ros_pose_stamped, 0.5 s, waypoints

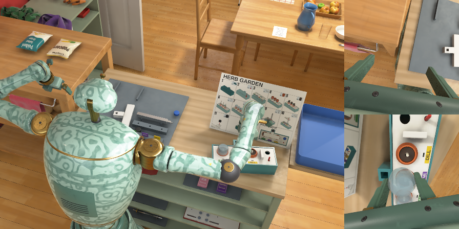R 401 -595 139, 1 1 -100, -87 -50 -2, 51. L 362 330 228, 44 0 -90, 0 -100 0, 110. Base. Camera -710 -575 1391, 67 20 -72, 31 -95 2
right_pose: {position: {x: 0.4007, y: -0.5948, z: 0.1388}, orientation: {x: -0.866, y: 0.500, z: -0.002, w: 0.008}}
right_gripper: {position: 0.0513}
left_pose: {position: {x: 0.3618, y: 0.3303, z: 0.2275}, orientation: {x: 0.975, y: 0.001, z: 0.224, w: 0.002}}
left_gripper: {position: 0.1100}
base: {forward: 0.0000, left: 0.0000, turn_left: 0.000}

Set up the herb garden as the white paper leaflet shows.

right_pose: {position: {x: 0.4007, y: -0.5937, z: 0.1396}, orientation: {x: -0.866, y: 0.500, z: -0.002, w: 0.007}}
right_gripper: {position: 0.0412}
left_pose: {position: {x: 0.3617, y: 0.3316, z: 0.2271}, orientation: {x: 0.975, y: 0.001, z: 0.224, w: 0.003}}
base: {forward: -0.0007, left: -0.0395, turn_left: 0.000}
